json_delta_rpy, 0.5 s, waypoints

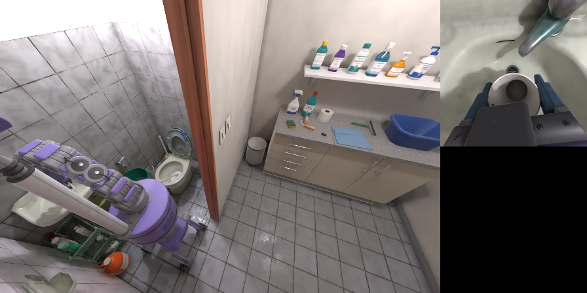R 643 78 856, 49 6 -87, 12 -99 0, 74. Base. Camera -596 153 1785, 26 -64 -73, -94 -35 -3

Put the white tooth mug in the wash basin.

{"arm": {"position": {"x": 25.3, "y": 0.0, "z": -64.5}, "rotation": {"roll": 0.1, "pitch": -0.4, "yaw": 0.0}, "grip": 0.76}, "base": {"forward": -0.1, "left": 0.0, "turn_left": 0.0}}
